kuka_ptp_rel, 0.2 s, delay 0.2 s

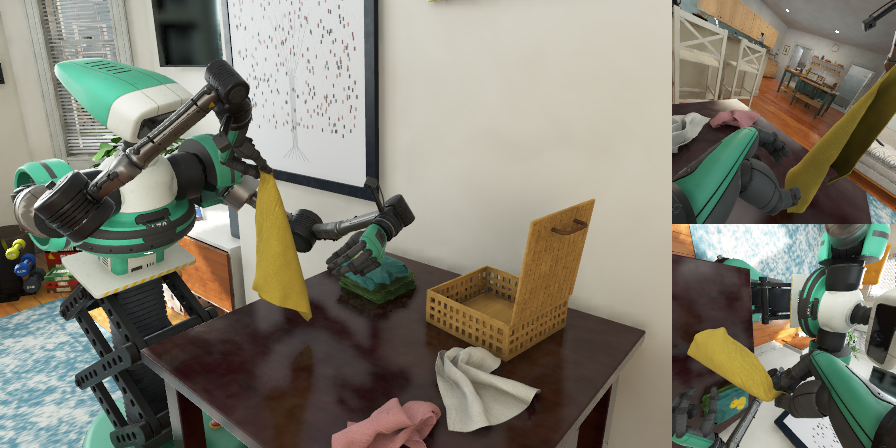R joints 114 13 -57 70 127 -108 -141, 473 66 1125, 12 76 -64, -88 -22 -43, 0, tips 13 40 125, 25 49 125, 7 50 126, -10 43 56, -22 42 51. L joints 55 30 -7 76 101 -97 -1, 552 178 906, -53 -69 -50, -76 65 -9, 42, tips 15 -18 125, 24 -75 125, 6 -75 125, -10 -40 66, -22 -39 60. Torso joints 141. Camera 1264 -603 1352, -63 71 -32, 75 66 -3

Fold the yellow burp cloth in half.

R: PTP_REL {A1 0.02, A2 0.15, A3 -0.14, A4 0.15, A5 0.33, A6 0.11, A7 -0.17}
L: PTP_REL {A1 -0.07, A2 -0.11, A3 -0.03, A4 0.01, A5 0.08, A6 -0.07, A7 -0.12}
L: GRIP(42.2)
